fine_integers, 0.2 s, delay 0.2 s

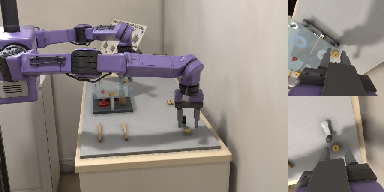R 645 -396 49, 3 10 -99, 97 -25 0, 46. L 502 41 99, 0 0 -100, 94 34 0, 34. Base. Camera 230 -1585 574, 20 93 -32, 98 -22 -2
64523,-39592,4856,-24337,-18844,-1231,4640,50168,4097,9929,-18015,-25719,-10,3395,0,0,0

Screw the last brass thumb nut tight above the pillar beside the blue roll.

64272,-39543,2823,-24371,-18699,-1330,4640,50083,4087,9952,-9257,-30017,30,3884,0,0,-1
